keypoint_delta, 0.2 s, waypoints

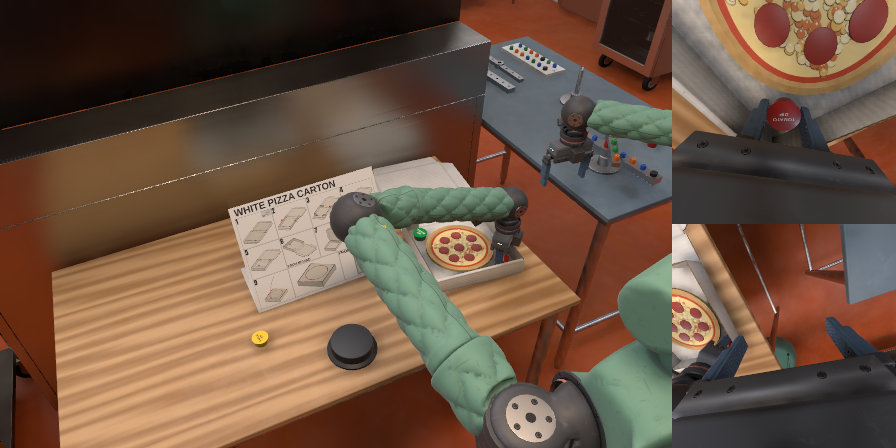R 590 1004 1319, 0 100 0, 97 0 26, 110. L 408 1185 1181, 0 100 0, 50 0 87, 42. Base. Camera 2023, -4 65 76, 100 6 0

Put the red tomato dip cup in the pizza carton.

R500500500504500501496500499 L500500500498501496502501504 B500500500
